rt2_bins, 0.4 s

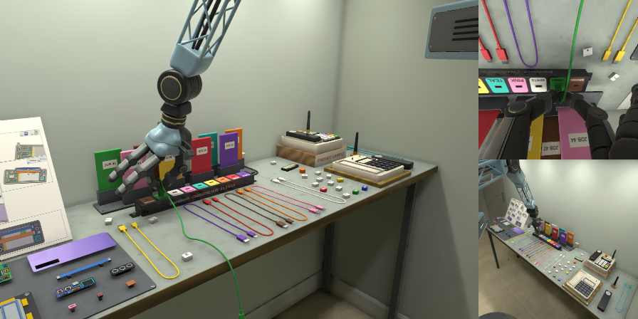R 509 719 895, 20 24 -95, -56 83 9, 1, tips 0 -12 176, 30 126 155, 0 12 178, -30 126 155. Base. Camera -398 589 1231, 95 -9 -29, -9 -100 0

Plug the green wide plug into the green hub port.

0 128 128 128 128 128 128 251 128 121 127 128 128 128 128 137 130 128 128 128 128 128 128
